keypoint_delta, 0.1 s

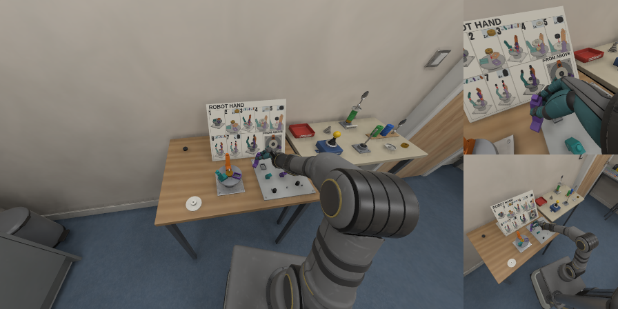R 127 530 501, -71 63 30, 49 13 86, 11, tips 12 29 106, 18 54 107, 3 52 107. Base. Head 9 46. Camera 636, 0 72 70, 100 0 0

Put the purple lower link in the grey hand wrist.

R485499467515494550510489527t501514496i500494499m501492497 B500500500
